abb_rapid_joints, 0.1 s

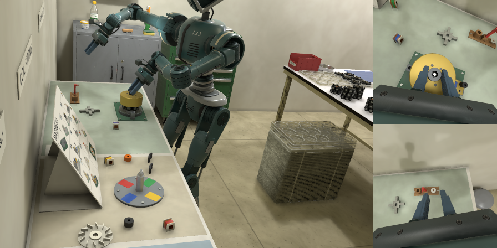R joints 117 79 -116 123 -119 69 63, 479 -372 1086, 59 -15 -79, -23 -97 1, 26. L joints 74 9 -97 118 -145 93 97, 387 -56 969, 59 -13 -80, -21 -98 1, 30. Torso joints 460. Base. Camera 1313 1437 1649, -60 -68 -42, -78 61 14
T_ROB_R: MoveAbsJ [116.6,78.9,-115.8,123.1,-119.1,68.8,63.3], vmax, fine, tool0;
T_ROB_R: g_MoveTo 26.4;
T_ROB_L: MoveAbsJ [74.0,9.5,-97.1,117.8,-145.3,93.3,96.6], vmax, fine, tool0;
T_ROB_L: g_MoveTo 29.6;
Set_torso [460.0];
Set_base [0.0,0.0,0.0];

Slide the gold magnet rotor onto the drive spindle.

T_ROB_R: MoveAbsJ [116.6,79.0,-115.8,123.2,-119.2,68.8,63.4], vmax, fine, tool0;
T_ROB_L: MoveAbsJ [73.5,9.5,-97.7,117.8,-146.3,93.2,97.0], vmax, fine, tool0;
T_ROB_L: g_MoveTo 0.0;
